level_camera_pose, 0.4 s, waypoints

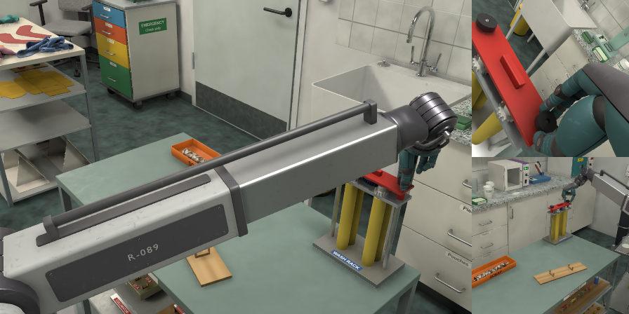R 379 545 880, 0 100 0, 36 0 93, 22, tips 14 27 122, 24 64 123, 6 64 123, -9 32 78, -18 32 70. Base. Camera 818, 1 49 87, 100 -2 0
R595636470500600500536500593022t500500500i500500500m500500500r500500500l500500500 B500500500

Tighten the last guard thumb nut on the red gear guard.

R595636470501600501593499536005t503519494i499493498m500492497r500498494l502499494
